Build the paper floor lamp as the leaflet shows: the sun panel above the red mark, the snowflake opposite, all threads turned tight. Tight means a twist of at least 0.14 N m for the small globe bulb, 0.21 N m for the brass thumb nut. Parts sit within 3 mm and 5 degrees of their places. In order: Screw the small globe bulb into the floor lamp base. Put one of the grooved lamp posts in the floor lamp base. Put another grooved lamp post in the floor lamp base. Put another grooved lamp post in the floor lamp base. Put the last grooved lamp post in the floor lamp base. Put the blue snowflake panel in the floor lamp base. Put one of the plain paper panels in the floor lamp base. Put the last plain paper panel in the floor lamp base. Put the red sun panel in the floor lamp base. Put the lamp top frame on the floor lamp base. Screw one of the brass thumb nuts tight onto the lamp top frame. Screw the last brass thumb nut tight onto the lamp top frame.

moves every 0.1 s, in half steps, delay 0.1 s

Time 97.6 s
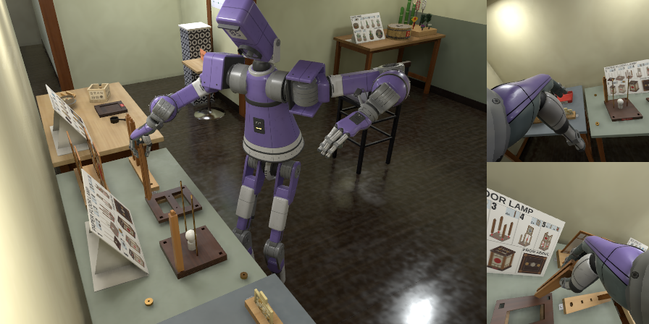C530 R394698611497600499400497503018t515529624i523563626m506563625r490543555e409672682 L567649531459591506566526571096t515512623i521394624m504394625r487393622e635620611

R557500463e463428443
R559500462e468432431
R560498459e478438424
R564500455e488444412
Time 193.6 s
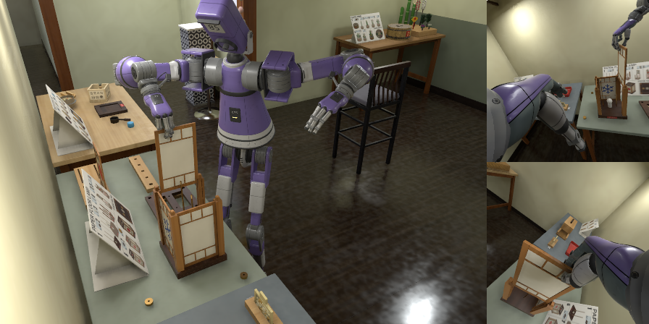C530 R432649558504600496551494414002t515538624i523555625m506555625r490543555e381623642 L561649572458591498551526582096t515512623i521394624m504394625r487393622e611620663

R489504496501504497500
R493502499e496494506
R494502501500504500500
R495500503500504500500
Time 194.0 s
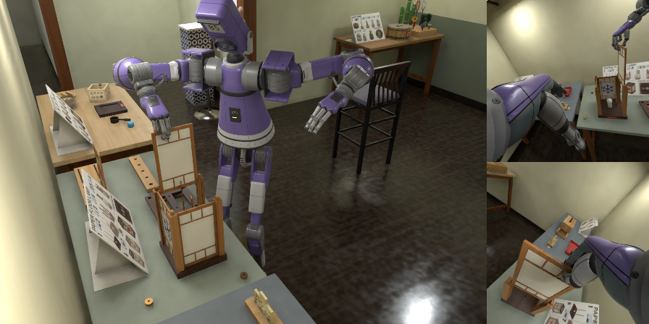C530 R430650558505600496549494413002t515538624i523555625m506555625r490543555e380623642 L561649572458591498551526582096t515512623i521394624m504394625r487393622e611620663

R495502503502504499500
R496502500502504499500
R496502500
R499504498500498500500
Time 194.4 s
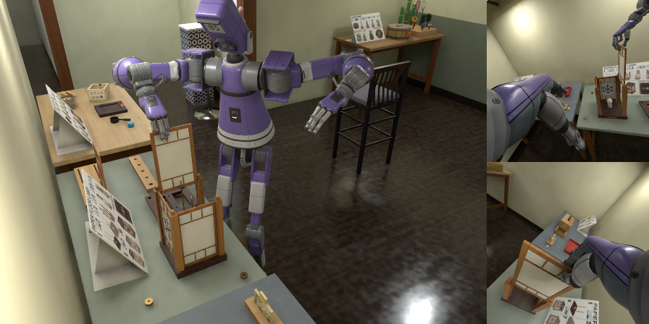C530 R429650558506600497546495411002t515538624i523555625m506555625r490543555e380623643 L561649572458591498551526582096t515512623i521394624m504394625r487393622e611620663

R503504496499496498500
R504504496500496500500
R502502499500498500500
hold
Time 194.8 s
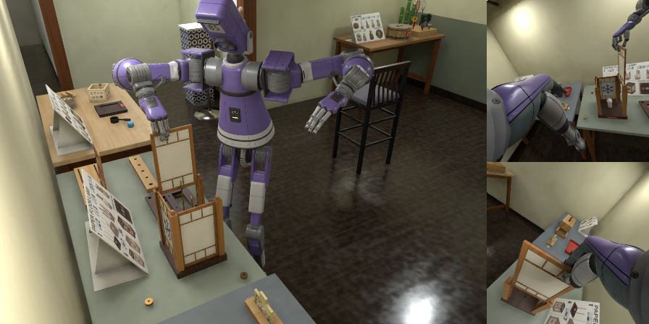C530 R430651557506600497548495413002t515538624i523555625m506555625r490543555e380624642 L561649572458591498551526582096t515512623i521394624m504394625r487393622e611620663

hold
hold
R502518499
R503536501
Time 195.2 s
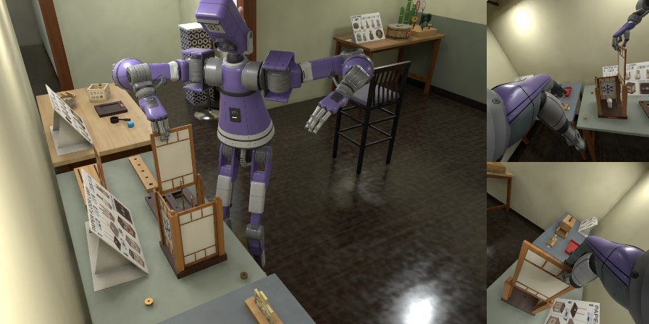C530 R430652558506600497548494413002t515538624i523555625m506555625r490543555e380624643 L561649572458591498551526582096t515512623i521394624m504394625r487393622e611620663

R501550502
R501556502
R501570502
R500576500
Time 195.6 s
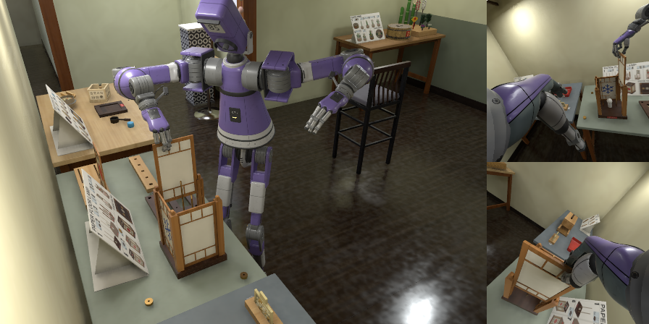C530 R430663558506600497548494413002t515538624i523555625m506555625r490543555e379629643 L561649572458591498551526582096t515512623i521394624m504394625r487393622e611620663

R500584500e495530507
R500582500
R500582500
R500584500
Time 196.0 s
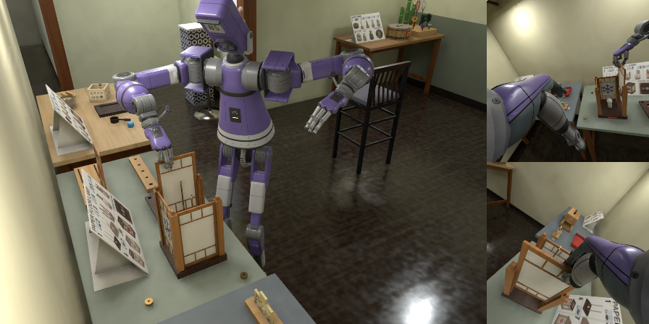C530 R430683558506600497548494413002t515538624i523555625m506555625r490543555e378638645 L561649572458591498551526582096t515512623i521394624m504394625r487393622e611620663

R500582500498500501500
R500580500
R501576502
R501566502e505524497
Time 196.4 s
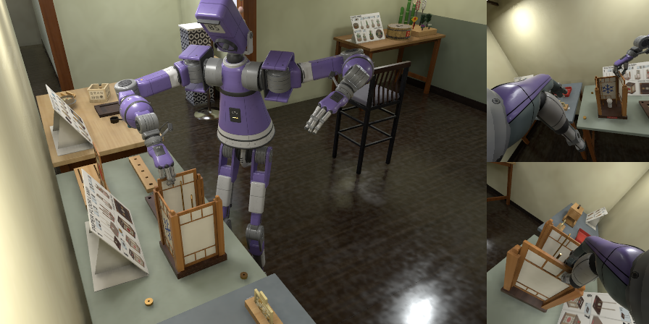C530 R430698558506600496548494413002t515538624i523555625m506555625r490543555e378644645 L561649572458591498551526582096t515512623i521394624m504394625r487393622e611620663

R500548500
R499530498
R500516500
hold
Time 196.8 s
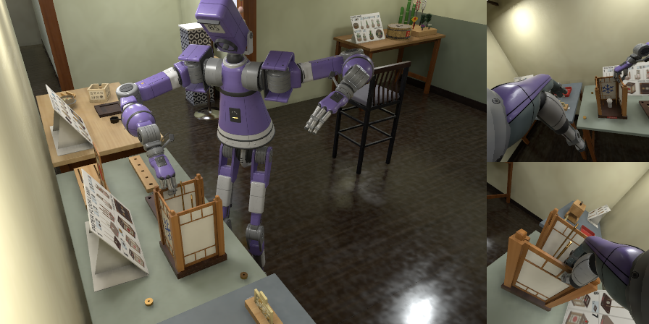C530 R430707558506600496548494413002t515538624i523555625m506555625r490543555e379649645 L561649572458591498551526582096t515512623i521394624m504394625r487393622e611620663

hold
Rt501504499i500497499m500498499
R500500500t501500500i500499500m500499500
Rt500499500i500501500m500501500
Rt500499500i500502500m500502500
Rt500498500i500503500m500503500
R500496500t500501500i499500500m500499500
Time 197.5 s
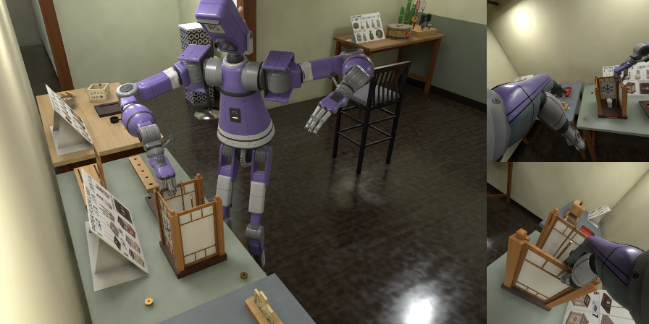C530 R430707558506600496548494413005t515536624i523556626m506556625r490543555e379649645 L561649572458591498551526582096t515512623i521394624m504394625r487393622e611620663

R500478500t500496500i500506500m500505500r500499501
R500456500t500498500i500503500m500503500r500498505
R498440501t500494500i501507500m500507500r500499506
R495438503500502500500t500498500i501501500m500502500r500500506
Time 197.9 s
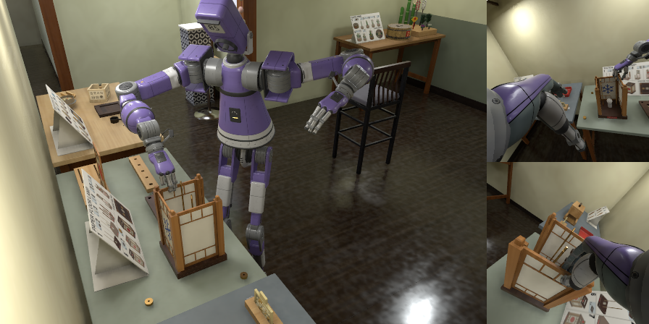C530 R430699558506600496548494413013t515533624i523561626m506561625r490541559e378645645 L561649572458591498551526582096t515512623i521394624m504394625r487393622e611620663

R475450521503512501500t500496500i500504500m500504500r500499505
R452464542503522501500r500499504
R433486558500530500500r500499503e463480574
R422500568500536500500i500501500
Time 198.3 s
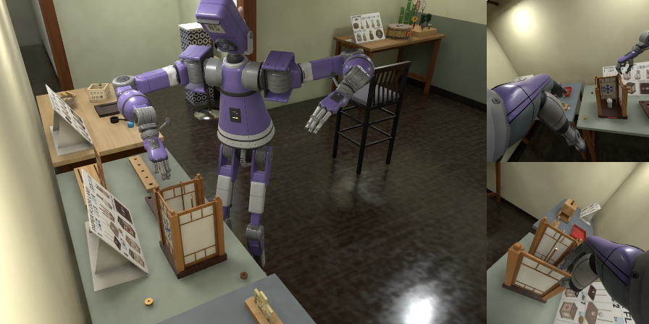C530 R423691564505600496538495408020t514530624i523564626m506564625r490541565e375642651 L561649572458591498551526582096t515512623i521394624m504394625r487393622e611620663

R419506571503536501500
R421510571504536500500
R422506568503538501500
R420506569503538501500t501499500m500501500
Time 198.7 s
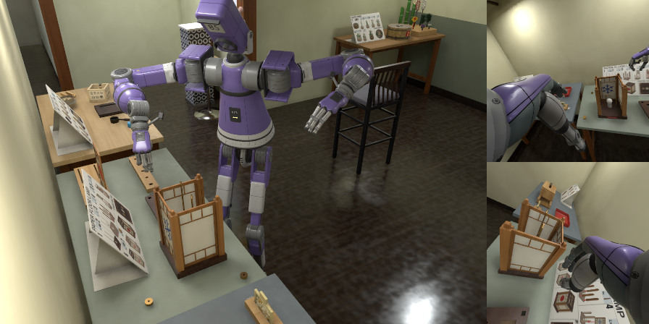C530 R405693579504600496511496401021t514529624i523565626m506565625r490541566e368640670 L561649572458591498551526582096t515512623i521394624m504394625r487393622e611620663

R420508569503536501500
R418508570503536501500
R418508570503536501500
R418506570503538501500i500501500
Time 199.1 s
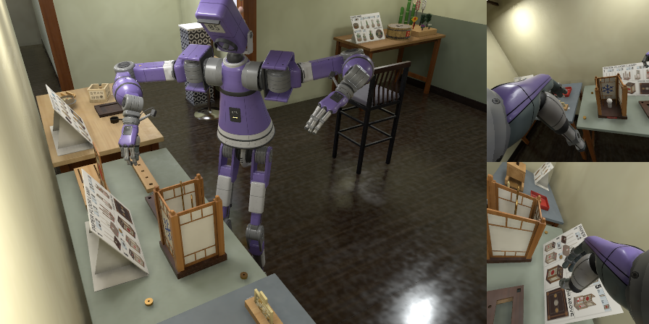C530 R386694597502600497480497402022t515528624i523565626m506566625r490541566e367638694 L561649572458591498551526582096t515512623i521394624m504394625r487393622e611620663

R420506569503536501500
R420506569503536501500
R420508569503538501500
R418508570503538501500t500499500
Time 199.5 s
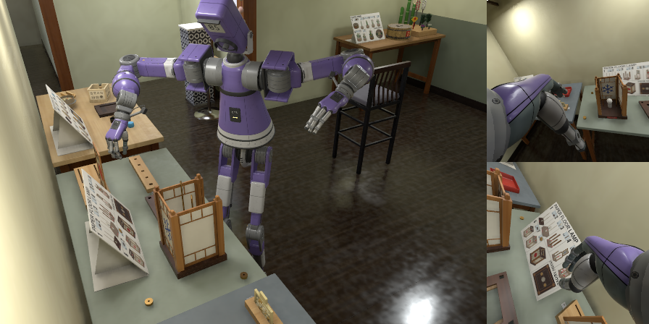C530 R371695610501600497457498410022t515528624i523566626m506566625r490541566e369635705 L561649572458591498551526582096t515512623i521394624m504394625r487393622e611620663

R418506572503538501500e517494556
R419506571503538501500e520494548
R420506569500536500500e519492542
R420508569503536501500
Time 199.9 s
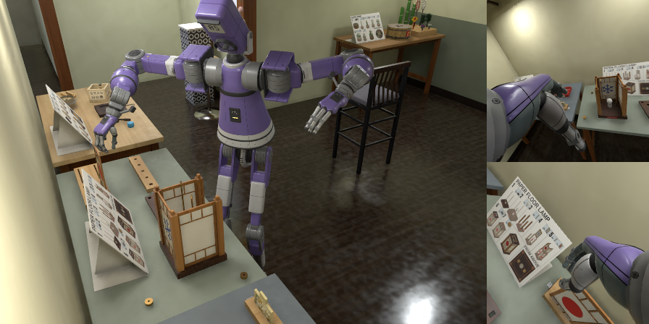C530 R353697625500600499433499425023t515527624i523566626m506566625r490541566e373633717 L561649572458591498551526582096t515512623i521394624m504394625r487393622e611620663

R419506567503538501500
R425508564503536501500
R437504554501528502500
R453504541502520499500
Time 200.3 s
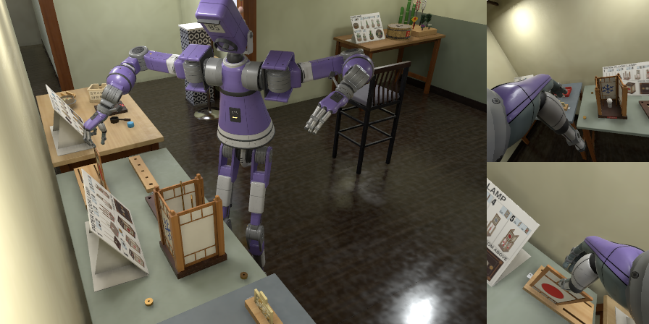C530 R337698640500600500416500446023t515527624i523566626m506566625r490541566e376631723 L561649572458591498551526582096t515512623i521394624m504394625r487393622e611620663

R475502521502512499500
R492500506
hold
hold
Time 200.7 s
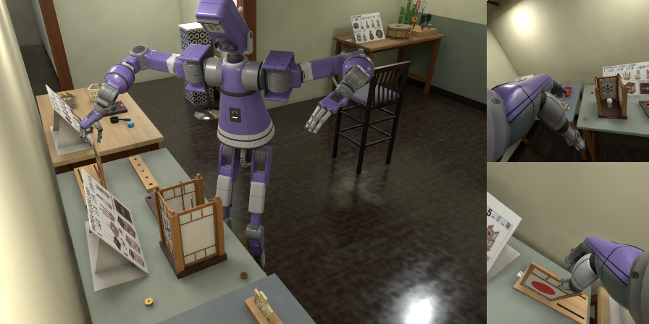C530 R332699644500600500412500452023t515527624i523566626m506566625r490541566e377630725 L561649572458591498551526582096t515512623i521394624m504394625r487393622e611620663

hold
R500518500t500503500i500498500m500499500
R500534500t500507499i500496499m500497499r500500498
R500544500t500501500i500499500m500499500r500500501
R500546500498500501500t500504499i500497499m500497499r500499500
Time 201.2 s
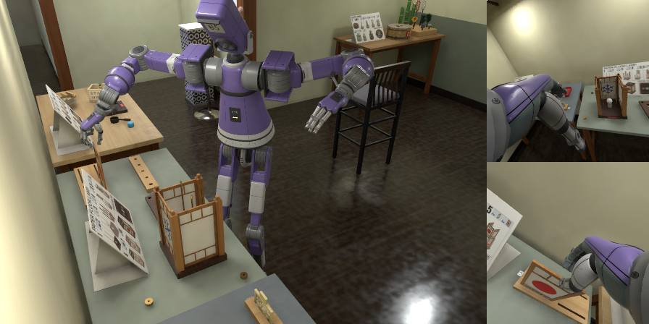C530 R332703644500600500412500452017t515531624i523563625m506564625r490541565e376631723 L561649572458591498551526582096t515512623i521394624m504394625r487393622e611620663

R501544502t500500501i500499500m500499500r500500501
R501538502t500501500i500499500
R500524500t500505499i500498500m500498500r500500499
Rt500501500i500501500m500501500r500500501
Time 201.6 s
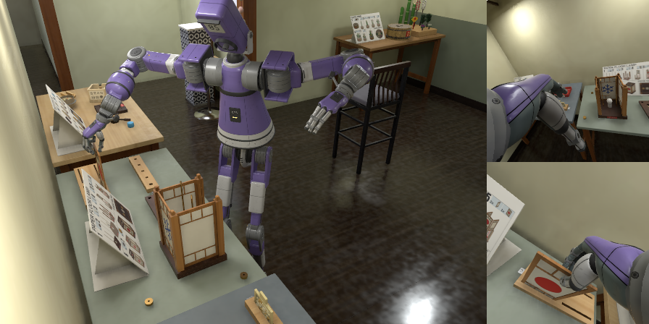C530 R332712644500600500412500452015t515532624i523562625m506563625r490540566e375631721 L561649572458591498551526582096t515512623i521394624m504394625r487393622e611620663

Rt500504499i500499500m500499500r500500499
Rt500499501i500499501m500499501r500500501
Rt500503500i500496500m500496500
Ri500495500m500496500
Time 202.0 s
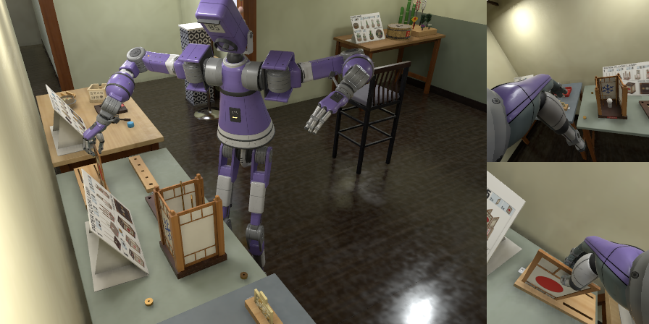C530 R332713644500600500412500452012t515535624i523561626m506562625r490540565e375632721 L561649572458591498551526582096t515512623i521394624m504394625r487393622e611620663

Rt500504500i500494500m500495500
Rt500503500i500495500m500496500
Rt500503500i500494500m500495500
Rt500499500i500499499m500495500
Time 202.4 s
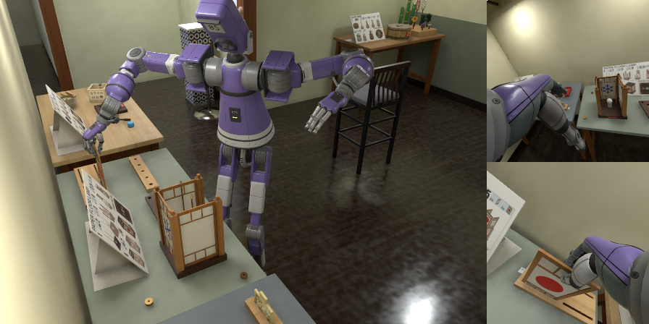C530 R332713644500600500412500452004t515537624i524556626m506556625r490540566e375632721 L561649572458591498551526582096t515512623i521394624m504394625r487393622e611620663

Rt500501500i500498499m500499500
Rt500507498i499497499m500499499r500500499
Rt501512496i499495499m500498498r500500497
Rt501512496i499494498m500497498
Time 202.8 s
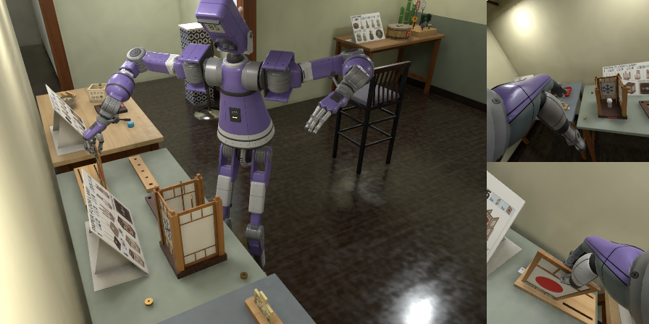C530 R332713644500600500412500452003t515536625i524555626m506555626r490540566e375632721 L561649572458591498551526582096t515512623i521394624m504394625r487393622e611620663

R500498500i499493498m499495498r500500497
R500492500r500500497
R500486500
R500480500m500496498r500500497
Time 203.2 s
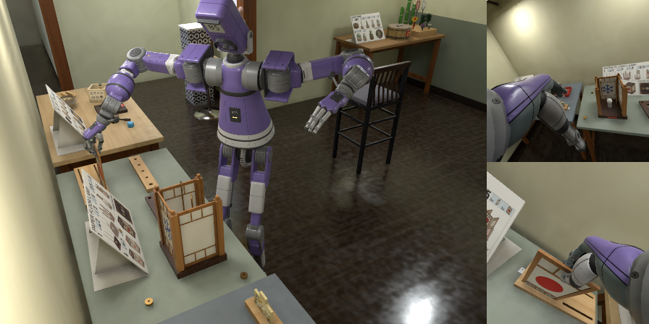C530 R332712644500600500412500452002t515538624i524554626m506555625r490540562e375631721 L561649572458591498551526582096t515512623i521394624m504394625r487393622e611620663

R500470500
R500460500r500501497e508504516
R500454500e509502518
R500454500
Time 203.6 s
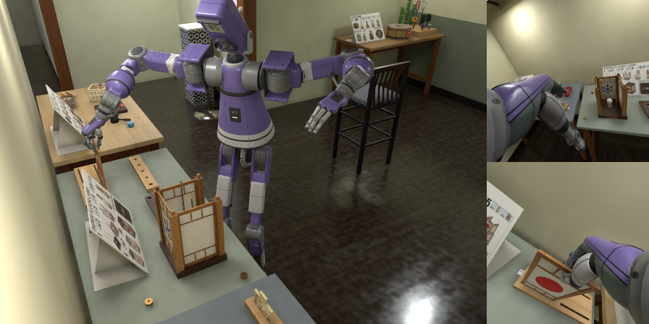C530 R332706644500600500412500452002t515538624i524554626m506555625r490541559e376631723 L561649572458591498551526582096t515512623i521394624m504394625r487393622e611620663

R501476502r500501498
R500490500
hold
hold
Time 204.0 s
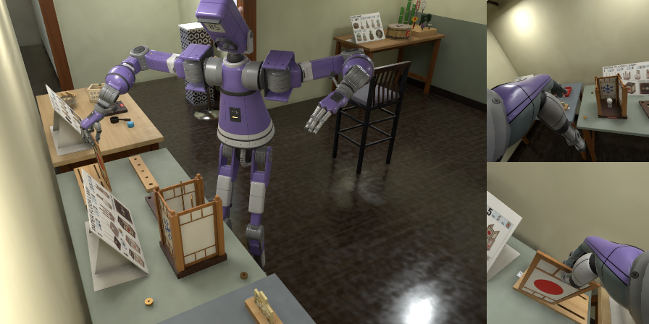C530 R332699644500600500412500452002t515538624i524554626m506555625r490542556e377631725 L561649572458591498551526582096t515512623i521394624m504394625r487393622e611620663

R500482500
R500462500
R500454500
R502458499
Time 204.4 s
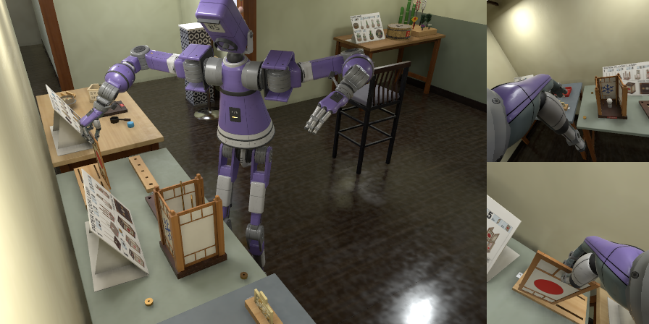C530 R332695644500600500412500452002t515538624i524554626m506555625r490542556e377630726 L561649572458591498551526582096t515512623i521394624m504394625r487393622e611620663

R500474500
hold
hold
hold
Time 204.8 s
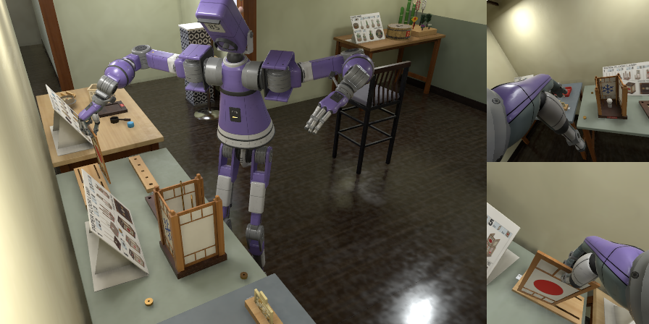C530 R332690644500600500412500452002t515538624i524554626m506555625r490542556e378630727 L561649572458591498551526582096t515512623i521394624m504394625r487393622e611620663

B500501500
B501503499
R502498499 B501506499
B501509498
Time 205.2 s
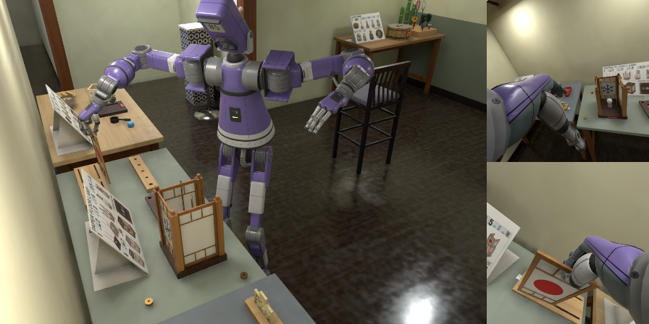C530 R332690644500600500412500452002t515538624i524554626m506555625r490542556e379630726 L561649572458591498551526582096t515512623i521394624m504394625r487393622e612620662

B502513497
B503516496
B503518496
B503521496
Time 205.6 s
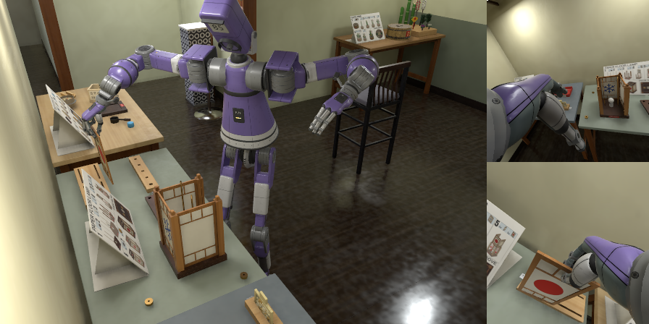C530 R338690642500600500412500453002t515538624i524554626m506555625r490542556e385630724 L565649568458591498552526581096t515512623i521394624m504394625r487393622e618620658

B504524495
B504526494
B505529493
Rt502511497i498494497r500501499 B505531493
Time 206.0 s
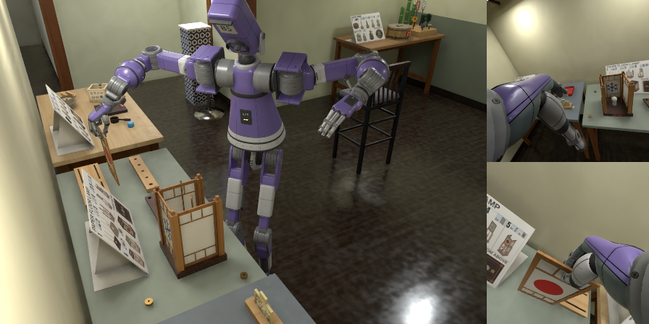C530 R346690639500600500411500454002t515538624i524554626m506555625r490542556e396630721 L573649562458591499553526581096t515512623i521394624m504394625r487393622e628620650

B506533493
B506534492
B506536492
B506537492
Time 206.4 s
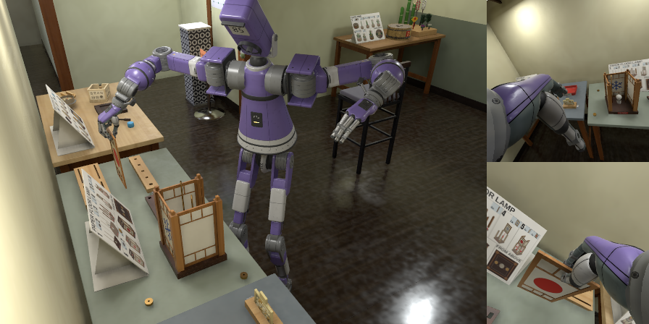C530 R358689635500600500410500456001t515538625i524554626m506555625r490543555e410630715 L583649552458591500555526579096t515512623i521394624m504394625r487393622e640620639

B506539491
B506538491
B507539491
B507539491
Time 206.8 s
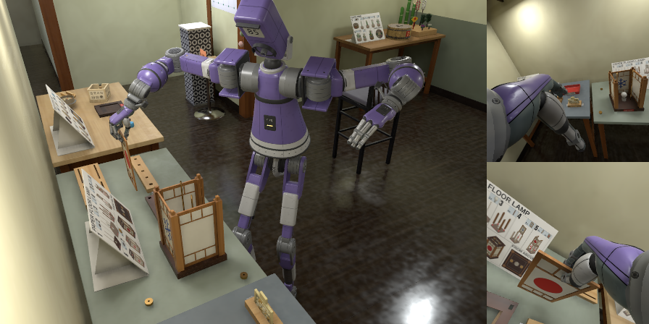C530 R372690631500600500409500459001t515538625i524554626m506555625r490543555e426630709 L594649542458591501557526578096t515512623i521394624m504394625r487393622e654620627

B507539491
B507539491
B506539491
B506539492
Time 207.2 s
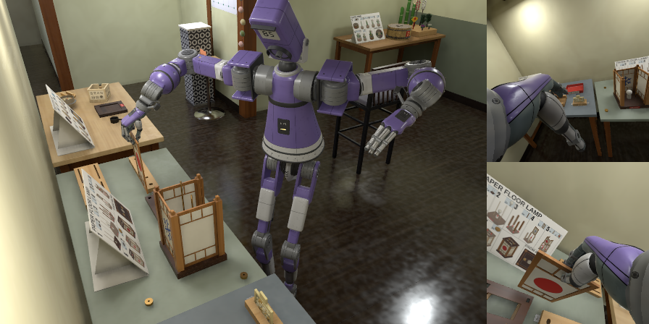C530 R384690626500600500408500461001t515538625i524554626m506555625r490543555e438630704 L604649532458591502559526576096t515512623i521394624m504394625r487393622e664620617

B506537492
B506536492
B506535492
B506532493
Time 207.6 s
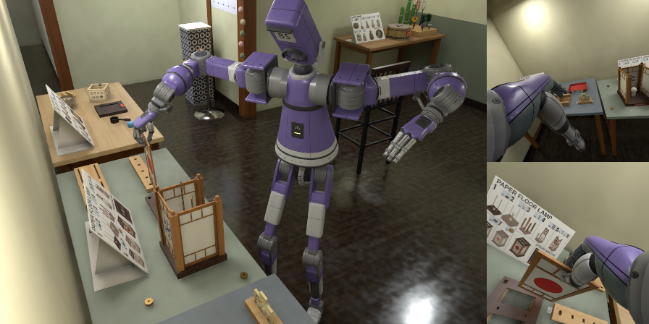C530 R399690620500600500407500464001t515538625i524554626m506555625r490543555e456630695 L616649519458591503561526575096t515512623i521394624m504394625r487393622e679620602

B505530493
B504528494
B504527494
B504524494
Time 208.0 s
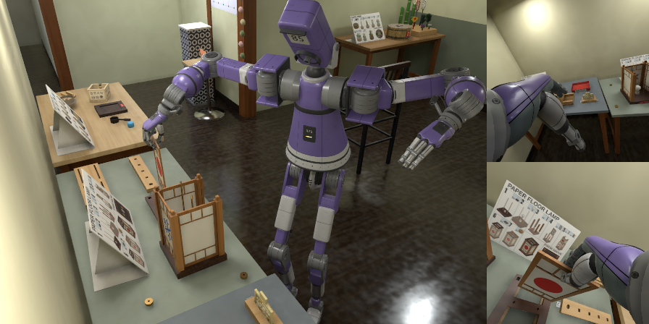C530 R408690615500600500406500465001t515538625i524554626m506555625r490543555e465630691 L623649511458591504563526574096t515512623i521394624m504394625r487393622e687620594

B504520495
B503518496
B502515497
B502512497
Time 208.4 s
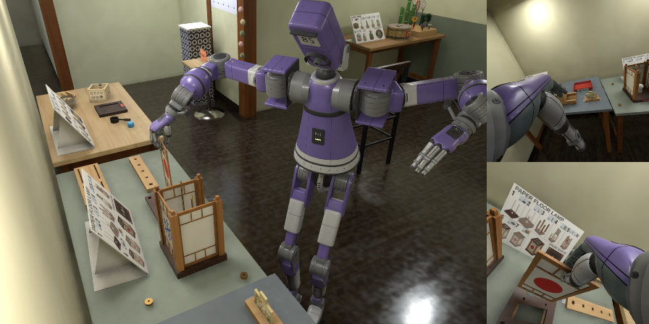C530 R415690612500600500406500467001t515538625i524554626m506555625r490543555e473630687 L629649505458591504564526573096t515512623i521394624m504394625r487393622e694620587

Rt503511496m499494497 B502509498
B501506499
hold
hold
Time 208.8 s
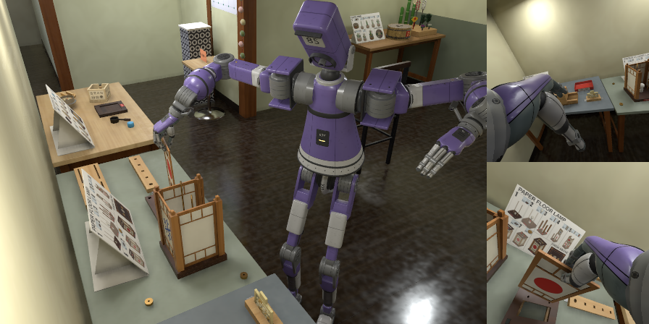C530 R418689610500600500406500467001t516538624i524554626m506555625r490543555e477630685 L632649502458591505564526572096t515512623i521394624m504394625r487393622e697620583

R504478496
R510454488501498502500
R517430480503498501500
R520414477503498501500
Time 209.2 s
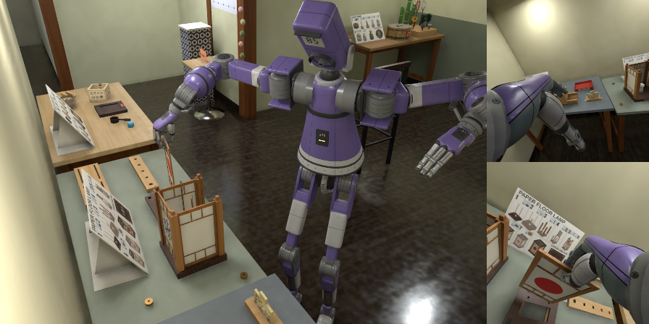C530 R420683609499600500406499467001t516538624i524554626m506555625r490543555e477629685 L631649502458591504564526572096t515512623i521394624m504394625r487393622e697620583

R521406474504498503500
R521404474505496502500
R522402471
R522402469503498501500
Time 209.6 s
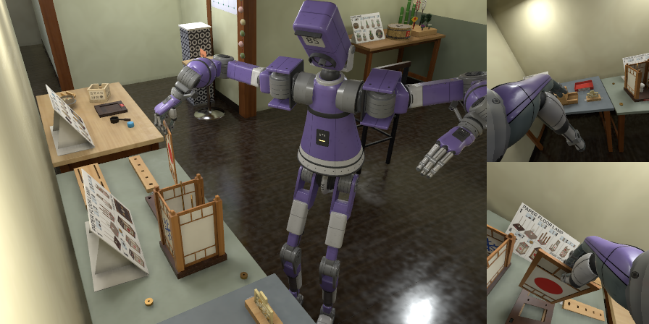C530 R424662603497600503406499465001t516538624i524554626m506555625r490543555e473629680 L632649502459591504564526572096t515512623i521394624m504394625r487393622e697620583

R526406467504496503500t501510497m500495498
R529410463504496503500
R537412453504496503500
R542422446505498502500
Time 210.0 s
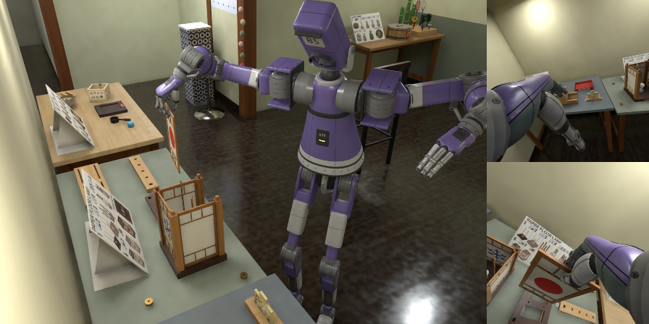C530 R430642596496600504407497463002t516538624i524554626m506555625r490543555e465629667 L632649502459591504564526572096t515512623i521394624m504394625r487393622e697620583

R548438436505498502500e465482403
R557452427504496503500e475474410
R562472422504496503500e486462422
R565490419504496503500e493456428
